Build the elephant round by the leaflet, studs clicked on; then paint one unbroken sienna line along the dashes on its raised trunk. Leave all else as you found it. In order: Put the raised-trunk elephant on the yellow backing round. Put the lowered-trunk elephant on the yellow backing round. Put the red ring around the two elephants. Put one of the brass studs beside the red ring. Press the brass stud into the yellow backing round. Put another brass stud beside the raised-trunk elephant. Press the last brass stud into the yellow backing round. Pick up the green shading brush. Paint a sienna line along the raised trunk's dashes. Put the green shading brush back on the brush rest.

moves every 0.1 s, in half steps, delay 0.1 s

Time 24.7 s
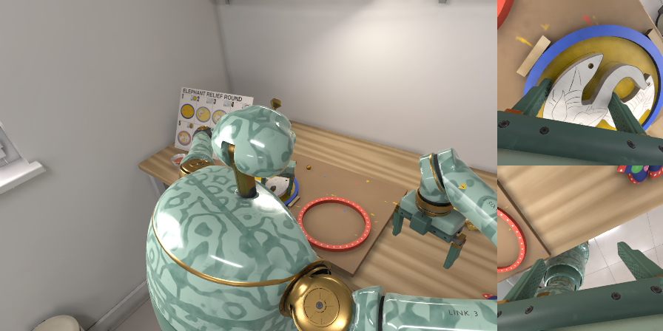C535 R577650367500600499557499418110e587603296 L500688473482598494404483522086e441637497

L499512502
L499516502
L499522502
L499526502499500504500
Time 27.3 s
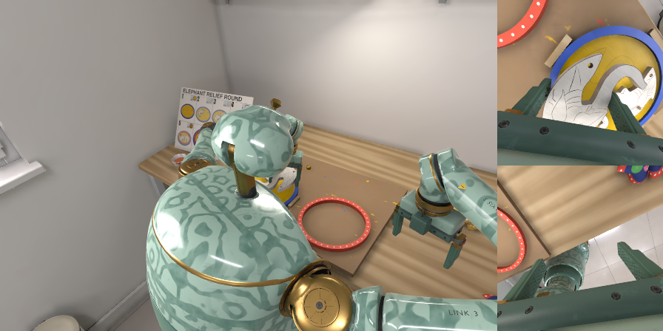C535 R577650367500600499557499418110e587603296 L516679475485598489403487523086e454635498

L606498515493500489500
L606498515493500489500
L604500513493498489500
L594506513493498489500
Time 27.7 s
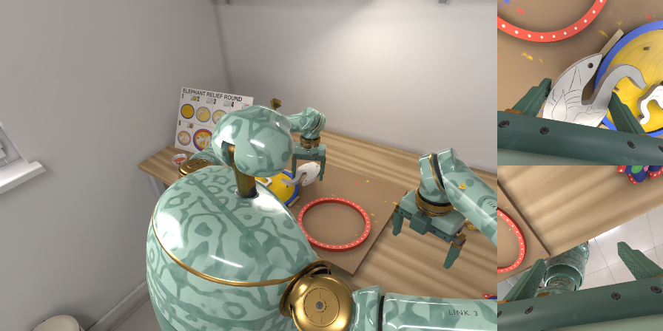C535 R577650367500600499557499418110e587603296 L538679479490598483403494523086e472637494

L581512513495498491500
L559526509496500492500
L539536505e529534477
L519540502
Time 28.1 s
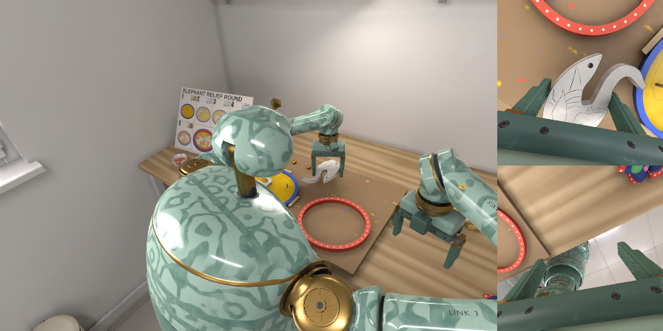C535 R578651367500600499557499418110e587603296 L551684481495598480403500523086e483642488

L506538502
L500530500
L498518499500498500510
hold
